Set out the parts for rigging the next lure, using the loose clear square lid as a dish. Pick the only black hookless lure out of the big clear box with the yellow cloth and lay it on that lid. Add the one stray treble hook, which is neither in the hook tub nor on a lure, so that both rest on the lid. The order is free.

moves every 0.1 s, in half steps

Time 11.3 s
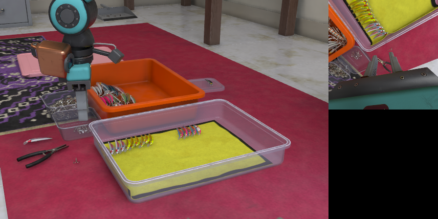C524 R451600451501600500518500402033

R463604449500474502500
R481598470500484502500
R491578487
R497548495
hold
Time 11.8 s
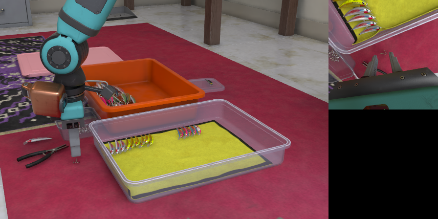C524 R447618445500600500527500404033

hold
hold
hold
R500506502500504500500
R498512501500506500500
R500524502500508500500
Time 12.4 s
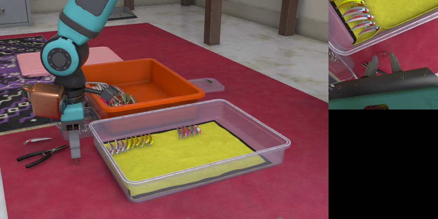C524 R447618445500600500526500403033

R500530500500508500500
R500530500
R498522500
hold
hold
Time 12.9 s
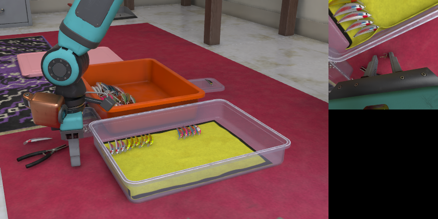C524 R447624446500600500522500402033

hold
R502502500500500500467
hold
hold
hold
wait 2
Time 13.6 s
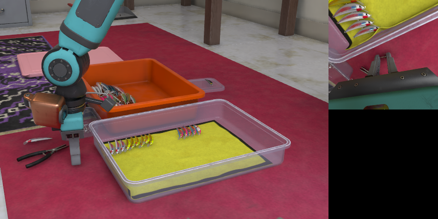C524 R447624446500600500522500402019

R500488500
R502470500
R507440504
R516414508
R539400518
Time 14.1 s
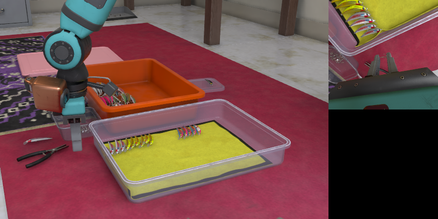C524 R449613447499600500522500402020

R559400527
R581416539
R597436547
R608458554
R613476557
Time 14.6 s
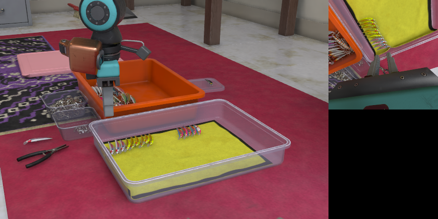C524 R469597456499600500522500402021

R614490564
R613498566
R610500571
R607502574
R602500579
